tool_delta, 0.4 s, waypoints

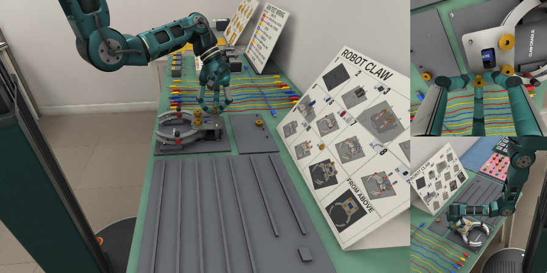R 25 378 681, 0 100 1, -78 0 63, 19, tips 0 -17 151, 16 9 151, -16 9 152. Base. Camera 446, -1 58 81, 100 2 0

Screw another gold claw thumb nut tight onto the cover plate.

R500499499501501573504t500497501i502501501m498501500 B500500500
